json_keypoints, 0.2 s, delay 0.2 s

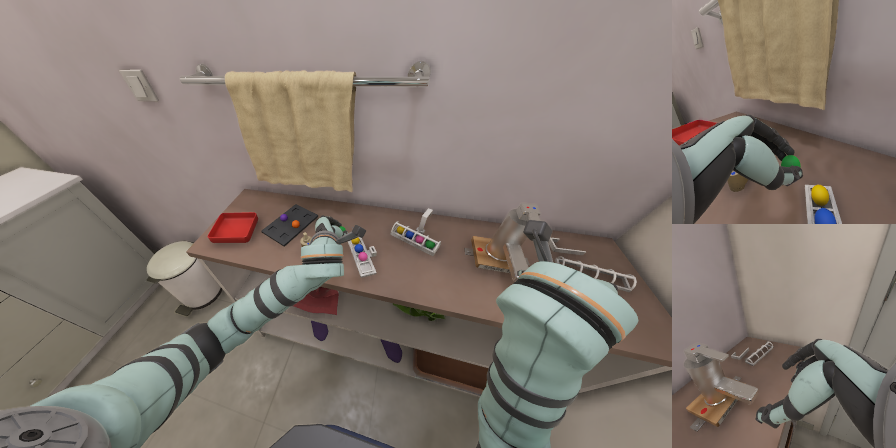R 459 -234 187, 70 0 -71, -1 -100 -1, 40, tips 12 3 105, 13 75 105, 5 36 62. L 583 152 87, 65 -31 -69, -56 -81 -16, 17, tips 13 -23 104, 17 -50 105, 3 -54 105. Base. Camera 186 25 521, 67 23 -70, 27 -96 -6
{"right": {"points": [374.0, -233.8, 271.7, 458.9, -204.2, 186.9, 458.2, -264.0, 186.4], "thumb": [12.2, 3.3, 104.8], "index": [12.7, 75.0, 105.2], "middle": [5.4, 36.5, 62.2]}, "left": {"points": [504.9, 189.2, 169.7, 573.2, 136.7, 84.2, 593.7, 166.5, 90.2], "thumb": [12.8, -22.9, 104.4], "index": [17.2, -50.3, 105.0], "middle": [3.4, -54.0, 105.2]}, "base": [0.0, 0.0, 0.000]}

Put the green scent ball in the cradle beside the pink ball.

{"right": {"points": [373.7, -234.5, 271.4, 458.7, -204.8, 186.6, 458.0, -264.8, 186.1], "thumb": [12.2, 2.9, 104.4], "index": [12.7, 75.1, 105.2], "middle": [5.4, 36.5, 62.3]}, "left": {"points": [458.3, 115.3, 150.4, 533.2, 74.7, 65.1, 544.1, 93.3, 68.7], "thumb": [13.8, -33.4, 101.7], "index": [16.9, -44.6, 103.1], "middle": [3.7, -49.4, 103.4]}, "base": [0.0, 0.1, 0.000]}
